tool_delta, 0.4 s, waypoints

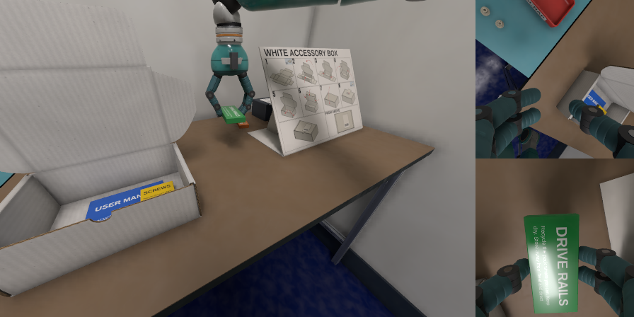R -18 126 439, 0 100 1, 96 0 28, 45, tips 0 -32 145, 12 30 146, -12 30 146. L -435 16 7, 12 90 41, 35 -42 83, 29, tips 0 23 146, 12 -22 146, -12 -22 146. Base. Head -28 33. Camera 1045, 0 55 84, 100 0 0

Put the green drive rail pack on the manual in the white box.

R364504488500500552485t500509498i500494499m500493499 L500500500500500500501t500500500i500501500m500501500
